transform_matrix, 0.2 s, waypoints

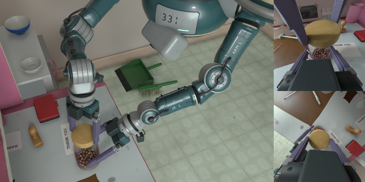R 439 -160 136, 12 -2 -99, -16 -99 0, 73. L 448 -155 51, 57 -65 -50, -75 -66 0, 73. Camera 863 155 869, -64 -23 -73, -36 93 2
right matrix: 0.980 -0.163 0.118 0.439 -0.161 -0.987 -0.024 -0.160 0.120 0.005 -0.993 0.136; gripper: 0.073
left matrix: 0.331 -0.750 0.572 0.448 -0.375 -0.661 -0.650 -0.155 0.866 0.000 -0.500 0.051; gripper: 0.073

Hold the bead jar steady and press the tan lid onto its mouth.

right matrix: 0.978 -0.162 0.129 0.448 -0.160 -0.987 -0.025 -0.156 0.131 0.004 -0.991 0.127; gripper: 0.063
left matrix: 0.332 -0.750 0.572 0.448 -0.375 -0.662 -0.649 -0.155 0.865 0.001 -0.501 0.051; gripper: 0.063
